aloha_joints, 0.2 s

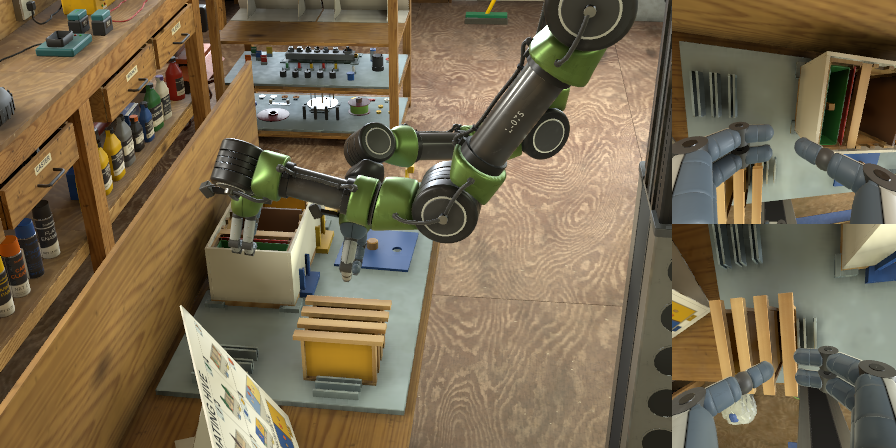R joints -32 3 99 39 -70 116, 451 96 158, 14 15 -98, 2 -99 -15, 19, tips 0 -19 130, 12 18 131, -12 18 131. L joints -5 24 78 49 -89 96, 635 68 204, 12 -17 -98, -3 -99 16, 20, tips 0 19 129, 12 -18 130, -12 -18 131. Torso joints 825. Base. Camera 196 1521 1089, 16 -85 -49, -99 -16 -4
[-0.088, 0.415, 1.362, 0.850, -1.560, 1.683, 0.16, 0.000, 0.019, 0.129, 0.012, -0.018, 0.130, -0.012, -0.018, 0.131, -0.560, 0.049, 1.727, 0.674, -1.225, 2.016, 0.15, 0.000, -0.019, 0.130, 0.012, 0.018, 0.131, -0.012, 0.018, 0.131, 0.825, 0.000, 0.000, 0.000]

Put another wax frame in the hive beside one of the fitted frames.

[-0.049, 0.406, 1.392, 0.850, -1.608, 1.677, 0.15, 0.000, 0.018, 0.129, 0.012, -0.018, 0.130, -0.012, -0.018, 0.131, -0.559, 0.049, 1.727, 0.674, -1.226, 2.015, 0.15, 0.000, -0.019, 0.130, 0.012, 0.017, 0.131, -0.012, 0.018, 0.131, 0.825, 0.000, 0.000, 0.000]
